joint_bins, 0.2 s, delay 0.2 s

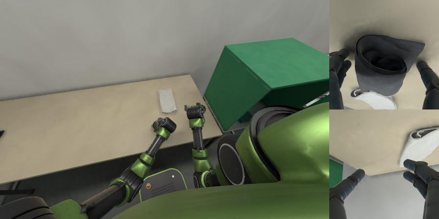R joints 13 -11 125 -36 -74 -77, 514 -376 931, 70 -7 -71, 18 98 7, 68, tips 0 -43 146, 12 42 147, -12 42 147. L joints -51 12 88 -42 -97 -67, 471 -116 818, 29 -19 -94, 47 88 -4, 118, tips 0 68 146, 12 -67 148, -12 -67 148. Torso joints 622. Base. Head -18 55. Camera 101 -24 1617, 54 -18 -82, -31 -95 0

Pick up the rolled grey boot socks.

128 128 128 128 128 128 138 128 128 128 128 128 128 128 128 128 128 128 128 128 128 128 203 128 126 127 128 131 128 128 131 128 128 128 128 128 128 128
